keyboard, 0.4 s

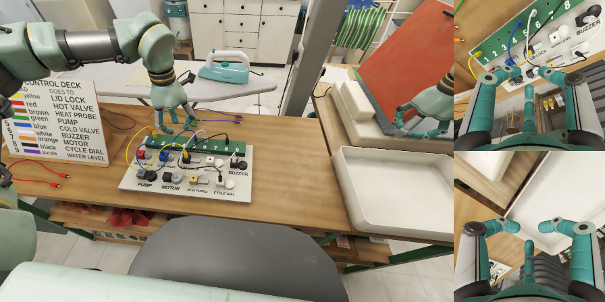R 531 400 387, 0 100 0, 3 0 -100, 33, tips 0 -25 132, 21 12 132, -21 12 133. L -153 388 412, 0 100 0, 99 0 -12, 34, tips 0 25 147, 21 -12 147, -21 -13 147. Base. Camera 1408, 0 78 63, 100 0 0

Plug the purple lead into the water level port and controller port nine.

R> d1 L> x1 B 0 0 0.6
